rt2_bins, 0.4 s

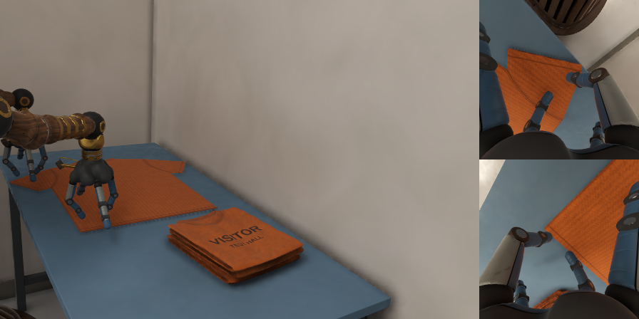R 408 -255 859, 0 0 -100, 100 2 0, 45, tips 0 -32 179, 144 0 159, 0 32 179, -143 0 160. L 297 252 845, 0 0 -100, -100 0 0, 44, tips 0 32 179, 146 0 157, 0 -32 179, -145 0 159. Base. Camera 21 -1631 1489, 53 79 -30, 84 -54 7

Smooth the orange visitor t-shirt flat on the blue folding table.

0 117 132 112 128 128 125 197 128 128 128 129 128 127 128 128 128 127 128 127 122 128 123 128 128 128 197 128 128 128 127 128 129 128 128 128 128 128 128 128 128 128
